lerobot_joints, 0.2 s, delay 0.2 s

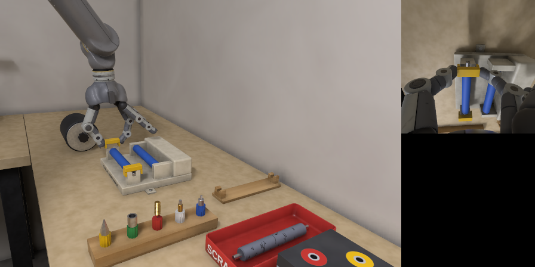R joints 0 45 -20 97 7 44 14, 625 -171 887, 4 -6 -100, 57 -82 7, 38, tips 0 -31 175, 30 126 155, 0 30 178, -30 124 157. Torso joints 799. Base. Camera -195 -474 1175, 95 4 -30, 6 -100 5
{"j1.pos": 0.4, "j2.pos": 45.1, "j3.pos": -20.4, "j4.pos": 97.0, "j5.pos": 7.5, "j6.pos": 44.4, "j7.pos": 13.9, "grip.pos": 25, "thumb_x.pos": 0.0, "thumb_y.pos": -31.2, "thumb_z.pos": 175.3, "index_x.pos": 30.3, "index_y.pos": 125.8, "index_z.pos": 155.1, "middle_x.pos": 0.0, "middle_y.pos": 29.7, "middle_z.pos": 177.7, "ring_x.pos": -30.3, "ring_y.pos": 124.4, "ring_z.pos": 157.3, "t1.pos": 799.4, "forward.pos": 0.0, "left.pos": 0.0, "turn_left.pos": 0.0}

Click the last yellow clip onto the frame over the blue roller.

{"j1.pos": 1.0, "j2.pos": 46.9, "j3.pos": -19.7, "j4.pos": 96.7, "j5.pos": 8.6, "j6.pos": 42.6, "j7.pos": 14.0, "grip.pos": 15, "thumb_x.pos": 0.0, "thumb_y.pos": 2.7, "thumb_z.pos": 160.9, "index_x.pos": 30.3, "index_y.pos": 126.0, "index_z.pos": 154.9, "middle_x.pos": 0.0, "middle_y.pos": -20.5, "middle_z.pos": 151.0, "ring_x.pos": -30.3, "ring_y.pos": 126.0, "ring_z.pos": 155.8, "t1.pos": 799.4, "forward.pos": 0.1, "left.pos": 0.0, "turn_left.pos": 0.0}
